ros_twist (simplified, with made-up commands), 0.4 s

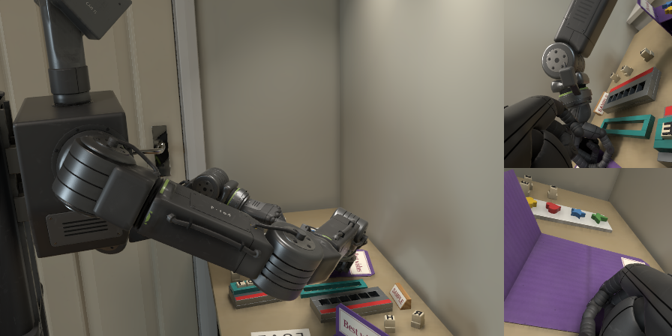R 536 51 798, -28 20 -94, 65 76 -3, 0, tips 14 36 89, 16 43 90, 5 38 53, -8 37 47, -19 36 42. L 438 76 884, 39 -14 -91, -63 68 -37, 26, tips 12 -13 90, 13 -68 91, 5 -37 63, -9 -34 56, -17 -33 50. Base. Camera 59 -1019 1408, 27 92 -28, 95 -30 -4

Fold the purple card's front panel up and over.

right_twist: {linear: {x: 0.002, y: -0.001, z: -0.001}, angular: {x: 0.00, y: 0.00, z: 0.00}}
right_gripper: {position: 0.000}
right_thumb: {thumb_x: 0.000, thumb_y: 0.000, thumb_z: 0.000}
right_index: {index_x: 0.000, index_y: -0.002, index_z: -0.001}
right_middle: {middle_x: 0.000, middle_y: 0.000, middle_z: 0.000}
right_ring: {ring_x: 0.000, ring_y: 0.000, ring_z: 0.000}
right_little: {little_x: 0.000, little_y: 0.000, little_z: 0.000}
left_twist: {linear: {x: 0.114, y: 0.065, z: 0.011}, angular: {x: -0.08, y: -0.28, z: -0.05}}
left_gripper: {position: 0.028}
left_thumb: {thumb_x: 0.004, thumb_y: 0.006, thumb_z: 0.000}
left_index: {index_x: 0.000, index_y: 0.000, index_z: 0.000}
left_middle: {middle_x: 0.000, middle_y: 0.000, middle_z: 0.000}
left_ring: {ring_x: 0.000, ring_y: 0.000, ring_z: 0.000}
left_little: {little_x: 0.000, little_y: 0.000, little_z: 0.000}
cmd_vel: {linear: {x: 0.001, y: -0.001}, angular: {z: -0.001}}
